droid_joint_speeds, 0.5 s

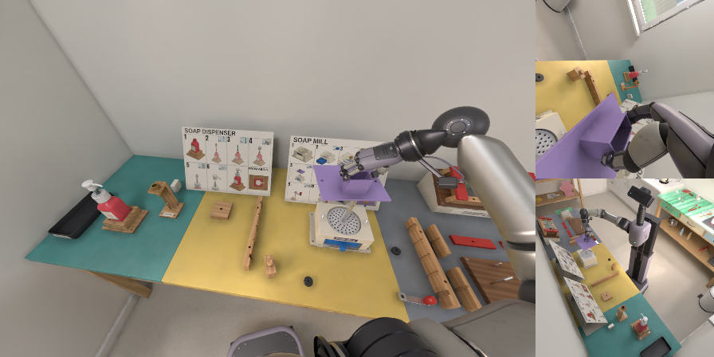R joints 145 94 64 107 -60 -84 -63, 405 -317 350, 32 -7 -94, 23 97 1, 52, tips 13 8 105, 20 72 105, 6 72 106, -8 37 47. Torso joints 828. Base. Head -12 46. Camera 129 -19 682, 68 -14 -72, -20 -98 0

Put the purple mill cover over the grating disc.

[-0.03, 0.19, 0.00, 0.06, -0.15, 0.00, 0.00, 0.54, 0.000, 0.000, 0.000, 0.000, 0.000, 0.000, 0.000, 0.000, 0.000, 0.000, 0.000, 0.000, 0.000, 0.000, 0.000, 0.000, 0.00, 0.00]
